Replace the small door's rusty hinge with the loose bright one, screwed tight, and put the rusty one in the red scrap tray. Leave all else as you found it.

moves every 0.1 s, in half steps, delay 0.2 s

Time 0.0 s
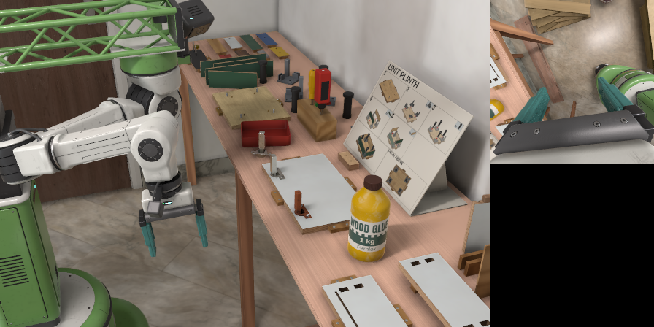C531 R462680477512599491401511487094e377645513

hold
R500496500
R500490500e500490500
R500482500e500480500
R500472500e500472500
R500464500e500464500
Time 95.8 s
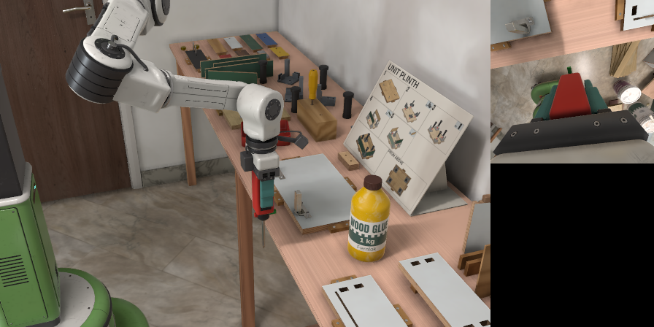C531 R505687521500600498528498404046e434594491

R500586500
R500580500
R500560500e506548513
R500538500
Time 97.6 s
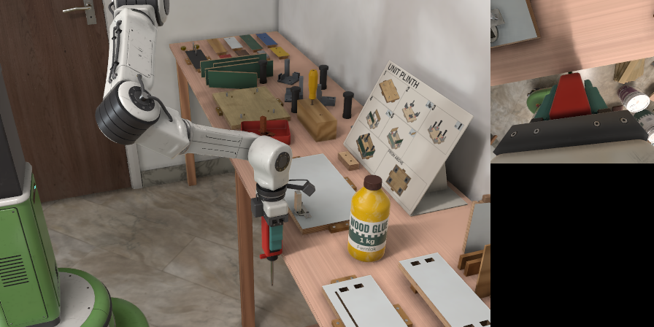C531 R510714523500600498528498404046e442613495

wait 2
R490496498
R482488495
R482466495
R488442497
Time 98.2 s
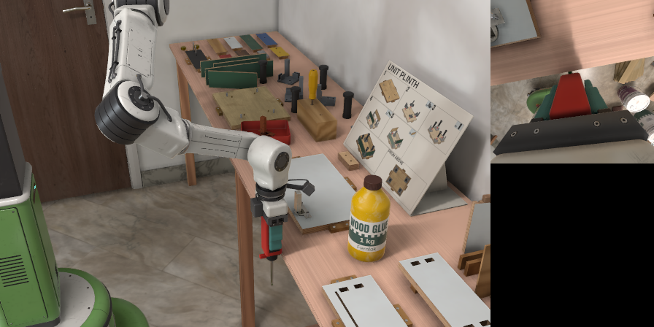C531 R508712523500600498528498404046e440612495

R495424498e488452488
R497416499e488446488
R500412500e491442489
R500410500
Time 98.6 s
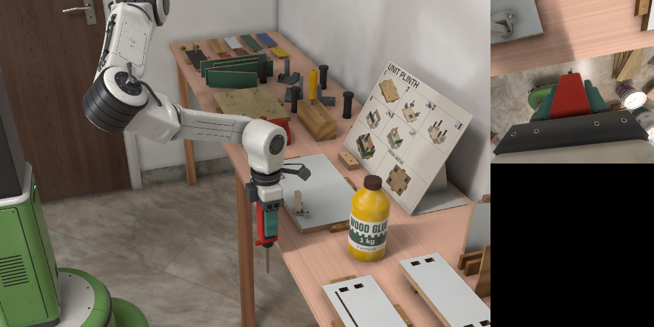C531 R507698522501600498528498404046e436602492

R501410502
R502408504
R511408510
R522412523
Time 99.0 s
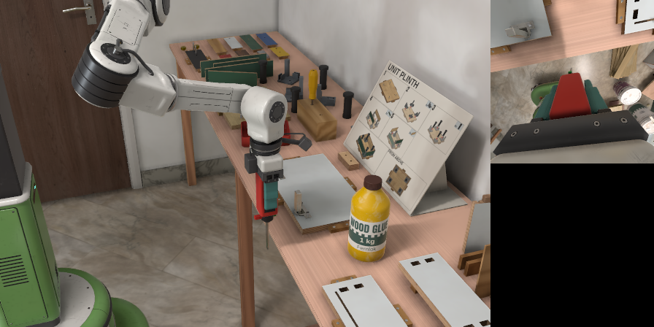C531 R507676523501600498528498404046e435587490

R540430544
R554450557
R566470569
R571484575
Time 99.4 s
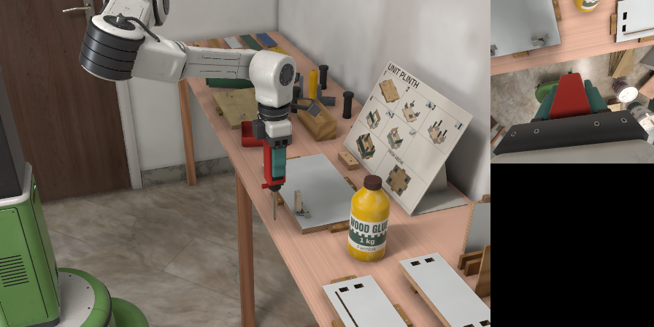C531 R515664531500600498528498404046e444578490

R572498577
R567510571
R550524552
R530536532
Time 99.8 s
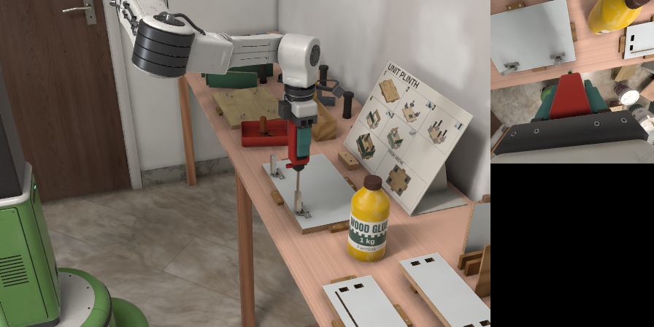C531 R530663547500600498528498404046e467582495

R514544516
R505544506
R500536500
R497526499
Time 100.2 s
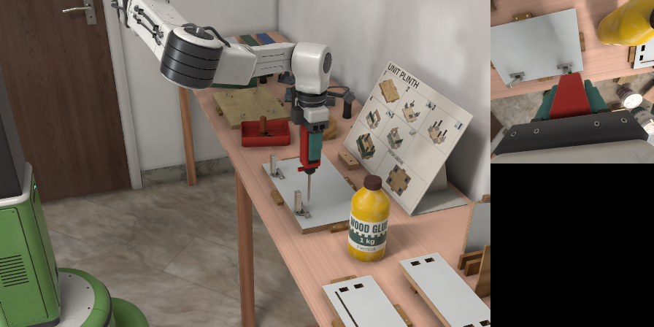C531 R535672551500600498528498404046e473589497

hold
R500502500
R500498500
hold
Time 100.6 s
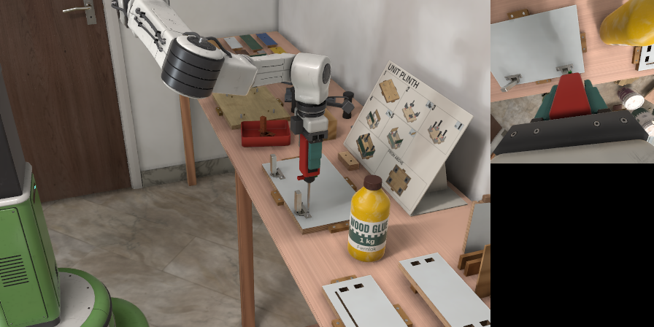C531 R535676551500600498528498404046e473592498

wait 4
R500500500
R500504500
R500508500
R500510500
R498512501
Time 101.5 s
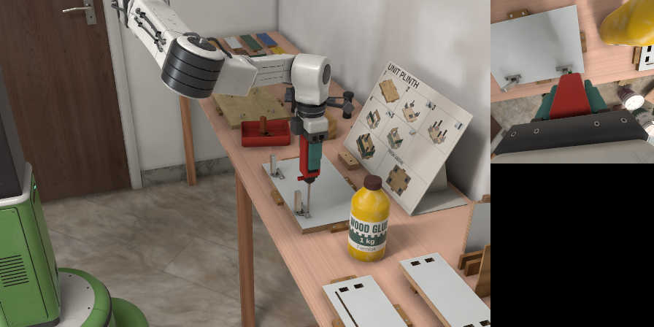C531 R535677551500600498528498404046e473593498

R498512501
R500510500
R500512500
hold
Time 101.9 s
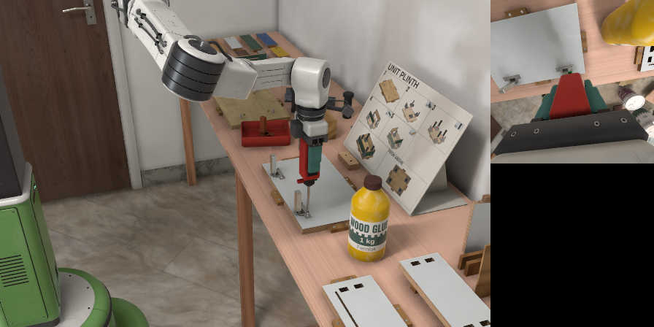C531 R534678552500600498528498404046e474593498

R500514500
hold
R500514500
hold
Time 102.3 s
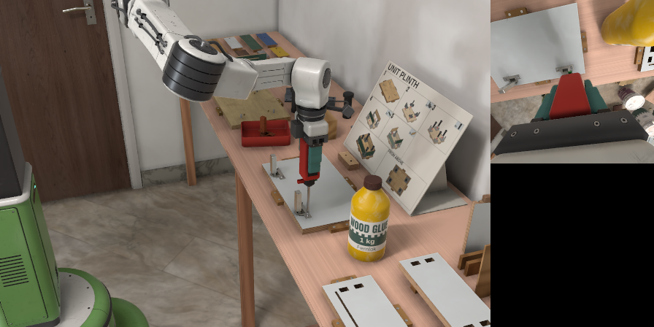C531 R535679552500600498528498404046e474594498

R499516498
hold
hold
R500516500
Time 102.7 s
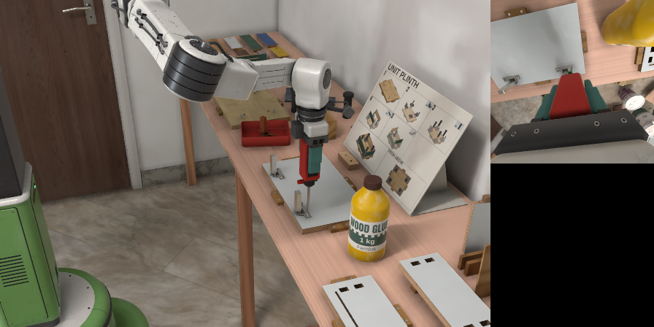C531 R535679552500600498528498404046e474594498

hold
hold
R499516498
hold
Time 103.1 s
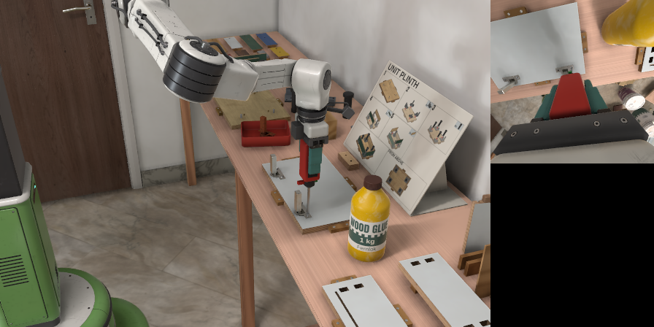C531 R535680552500600498528498404046e474594498

hold
hold
hold
hold
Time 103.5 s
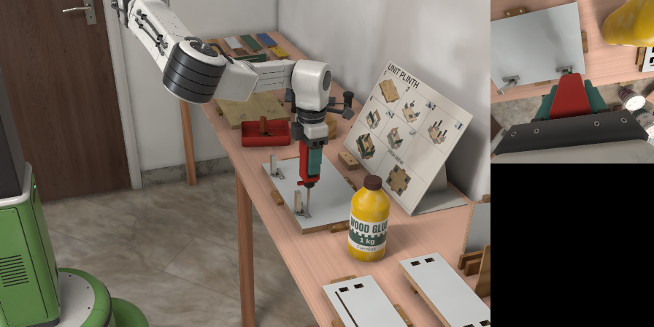C531 R535680552500600498528498404046e474595498

hold
R500510500
R500510500499500498500
hold
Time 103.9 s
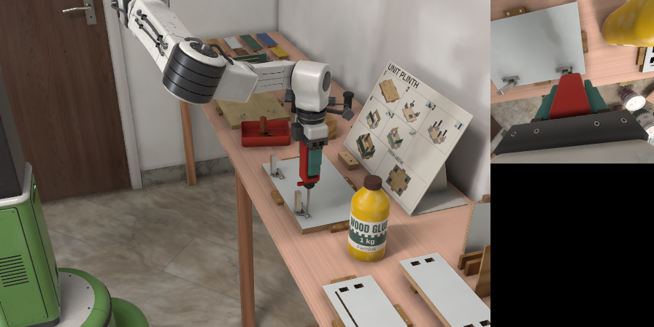C531 R535680552500600498529498404046e474595498

hold
hold
hold
hold
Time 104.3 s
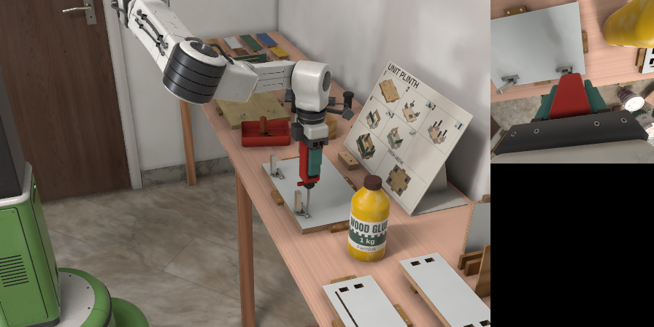C531 R535680552500600498530498405046e474595498

hold
hold
R499500498
R499490498501502497500
R501476502499500498500
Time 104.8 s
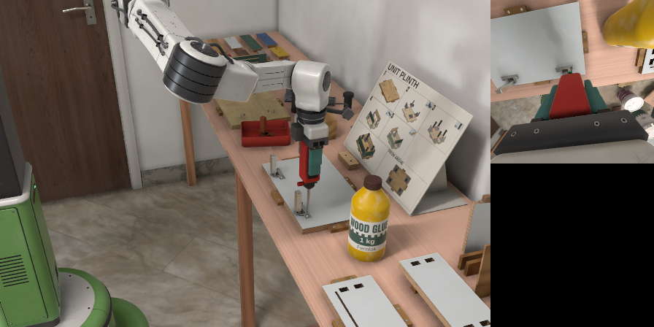C531 R535680552500600498530498405046e474594498

R501464508500500500500
R506456524500500500500
R503478536
R493494543
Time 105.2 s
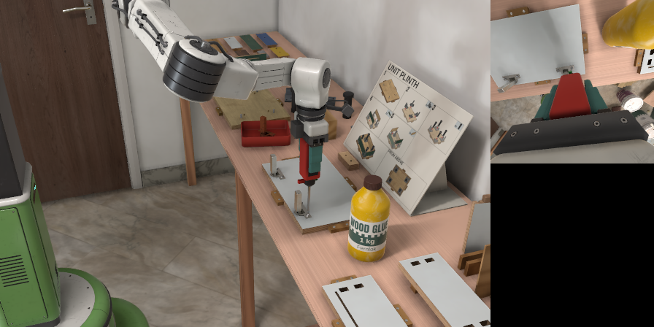C531 R535675554501600498530498405046e475592498

R479500540e514502507
R478506530
R484508518
R492506510
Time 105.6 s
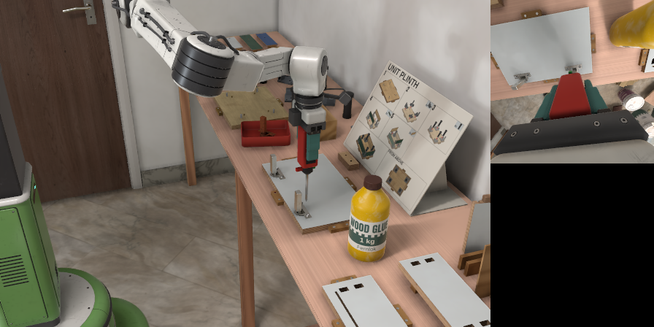C531 R533675561501600498530498405046e478592500

hold
hold
hold
hold
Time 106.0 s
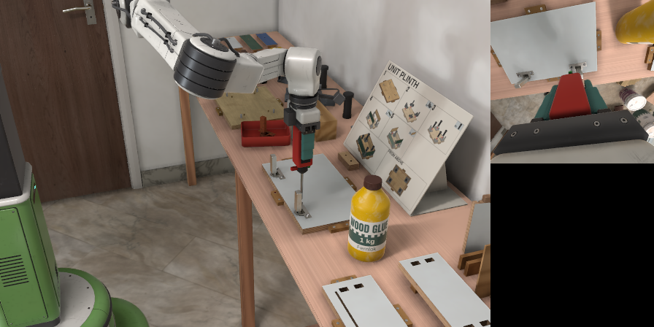C531 R531676563500600498530498405046e479593500

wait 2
R499502498
R499506498502500499500
R498508501
R498510501
R500512500
R500512500
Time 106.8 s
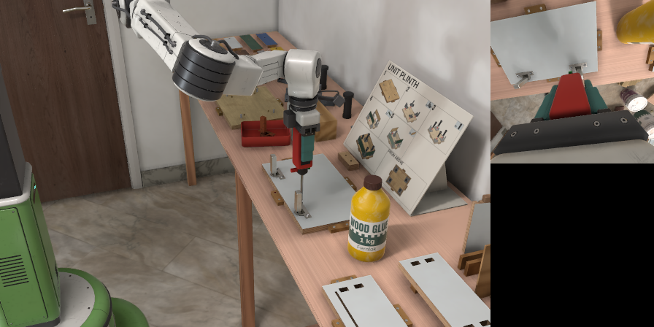C531 R531678563501600499530499405046e478595500

R500514500
hold
R500514500
R500514500499500498500
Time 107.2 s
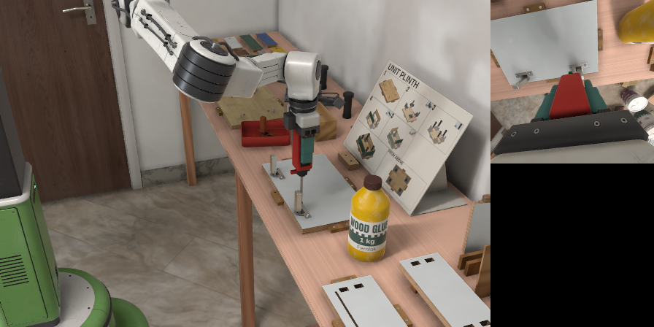C531 R531678563500600499531499405046e478595500

R500516500
hold
R500516500
R500516500
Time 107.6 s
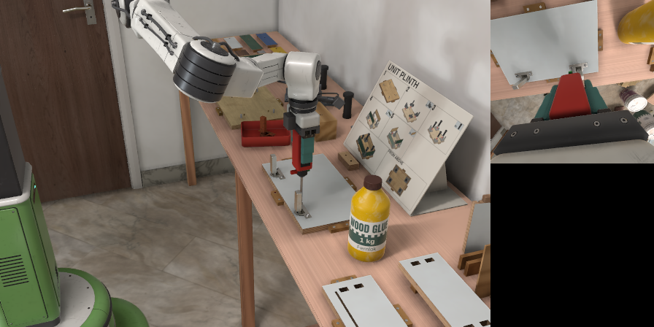C531 R531679563500600499531499405046e478595500

R500516500
R500516500
R500516500
R499516498
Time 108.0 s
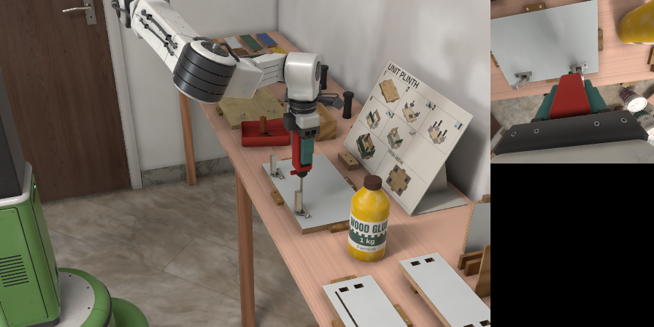C531 R531679563500600498531498405046e479596500

R499516498
R500516500
R500516500
R500516500
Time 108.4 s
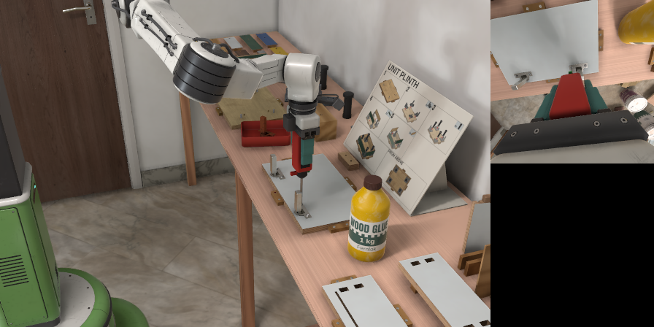C531 R531680563501600499531498405046e478596500

hold
hold
hold
hold
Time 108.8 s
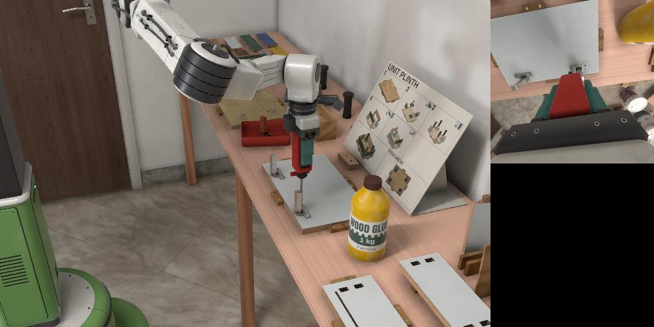C531 R531680563501600498531498405046e478596501

hold
hold
hold
hold
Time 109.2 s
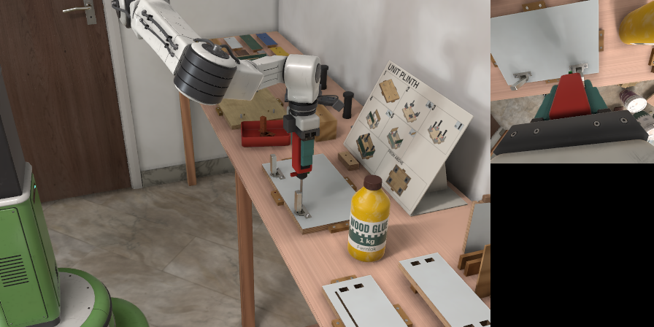C531 R531680563501600498532498405046e479596501

hold
hold
hold
hold
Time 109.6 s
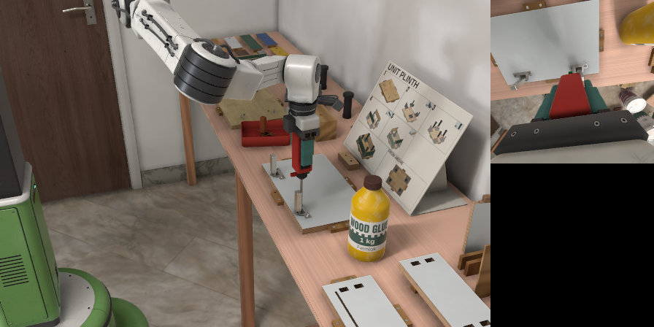C531 R531680563501600498533498406046e479596501

hold
R501504497502502499500
R501496497502500499500
R500482500
R500466500499500498500
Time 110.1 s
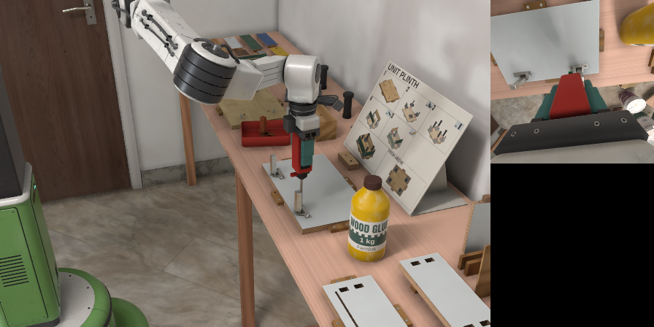C531 R531680563500600499533499406046e478596500

R502442504
R501432506500504500500
R504432524501520502500
R508432542501540502500
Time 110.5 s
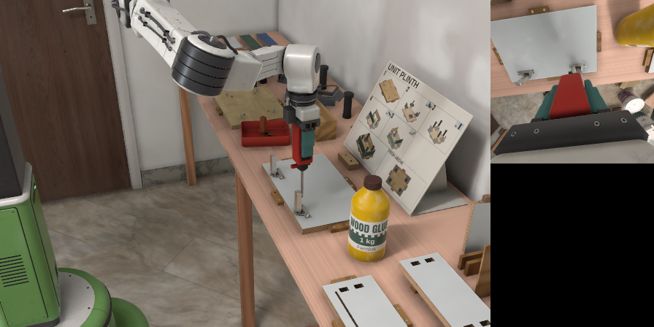C531 R531669564501600499530498405046e478590500

R516444563500554500500
R518456578500562500500
R519470586502566499500
R521482585502568499500e570508552
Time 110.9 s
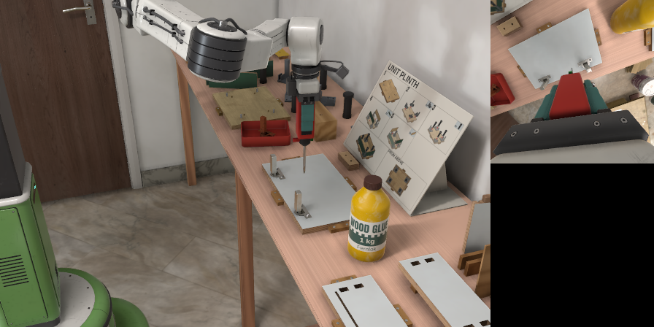C531 R535658579501600499489499401046e488587505

R519490581502568499500
R518492578502568499500
R517494576502570499500
R516496574500570500500
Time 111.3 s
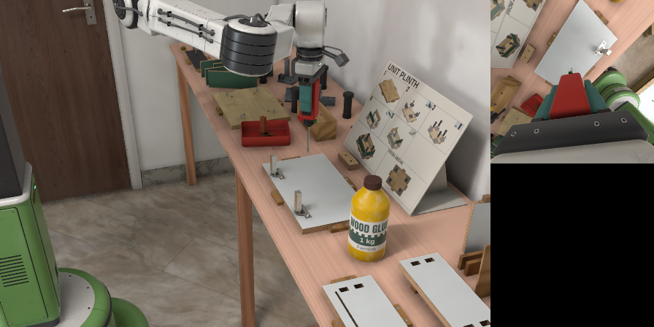C531 R538656594501600500447500415046e502590516

R518496573500568500500
R517496571502568499500e544510559
R516496570502570499500e540510559
R516494570502570499500e538506560
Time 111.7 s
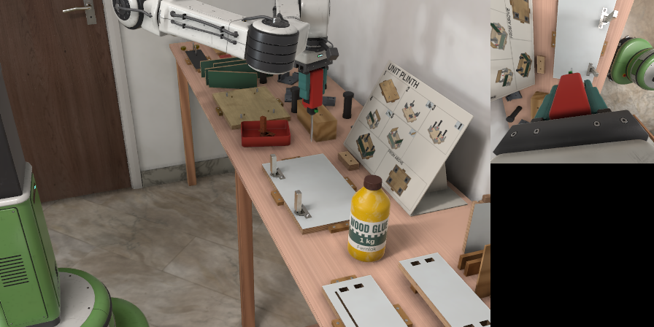C531 R542655610500600500412500452046e513593529

R515494572500568500500
R515494572500568500500
R517494571502568499500
R517496571502570499500
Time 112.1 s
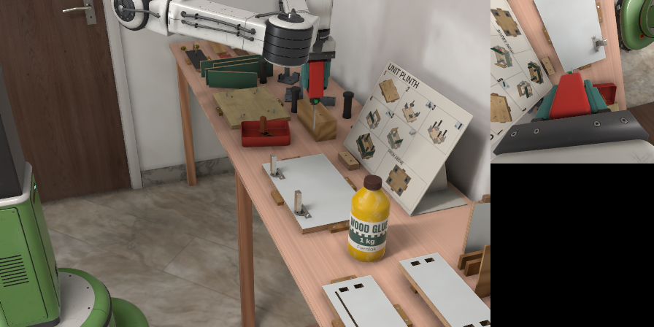C531 R546654628500600500400500509046e521595543

R516494574503570501500
R517494576501568502500e523504575
R518494579500568500500e521496576
R520496583500568500500e518500584
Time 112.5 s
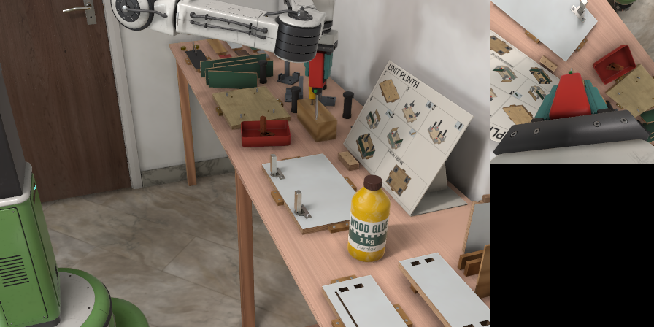C531 R550654644499600500418499557046e526597558

R520498588502568499500e515506590
R520500592502568499500e510504594
R520506592502562499500e505502594
R520514583500552500500e499506590
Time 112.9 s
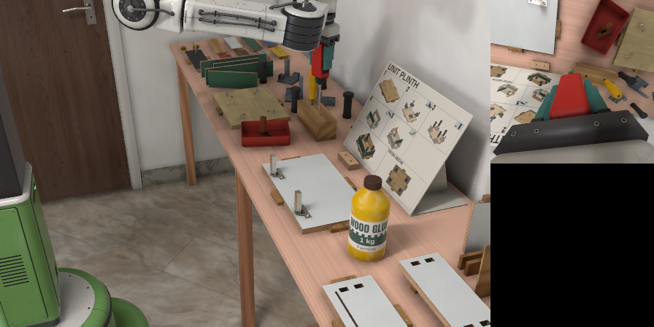C531 R555654663499600501456499590046e530598578

R515526561500532500500e496510568
R509534540502512499500
R506534517
R502530504
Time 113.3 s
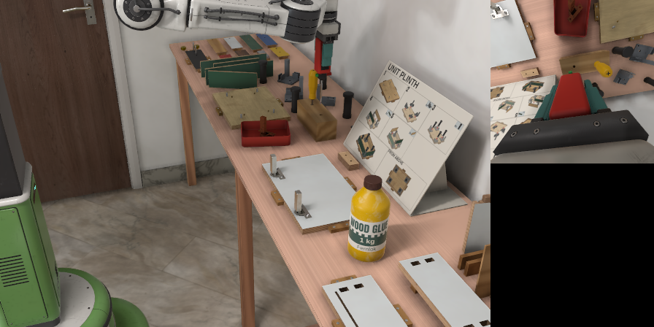C531 R557660675499600501475499597046e529600593

R499516498
R499502498500500500500
hold
hold
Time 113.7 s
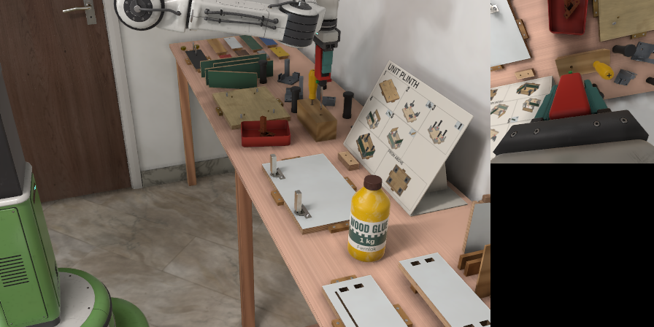C531 R557664675499600501475498597046e528603594

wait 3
R500508500
R500518500499502498500
R500524500
R500526500
R500536500
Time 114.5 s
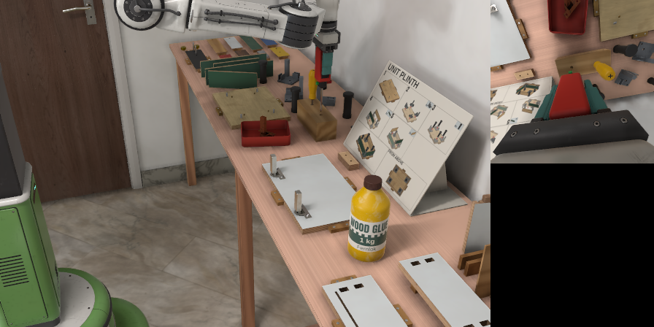C531 R558667675500600501475499597046e528604594

R500544500e495516502
R499550498
R500550500
R500544500
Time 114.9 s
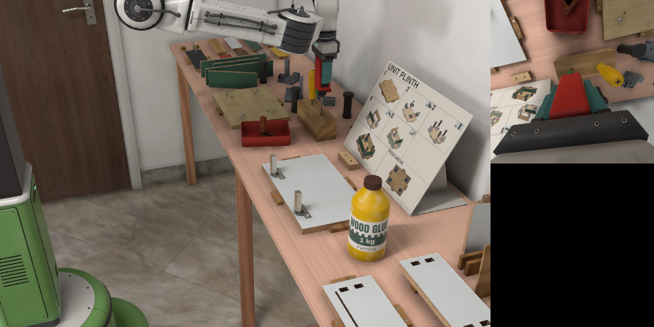C531 R558675675500600501475499597046e527609595

R498530501
R499512498
R499502498
hold
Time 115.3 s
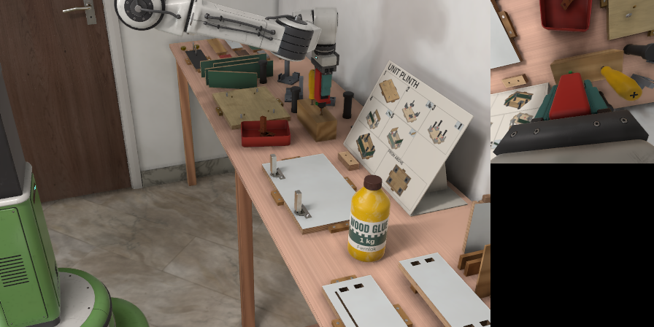C531 R558684675500600501475499597046e525613596

hold
R500500500500500500526
hold
hold
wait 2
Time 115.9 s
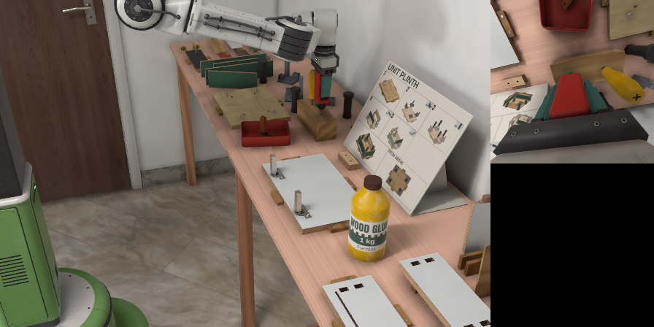C531 R558684675500600501475499597051e525613596

hold
hold
hold
hold
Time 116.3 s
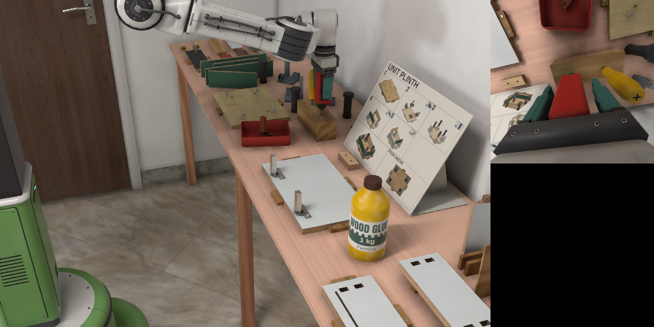C531 R558684675500600501475499597072e525613596

hold
R500486500
R500470500
R500452500
R497442499e512466492
R500436500
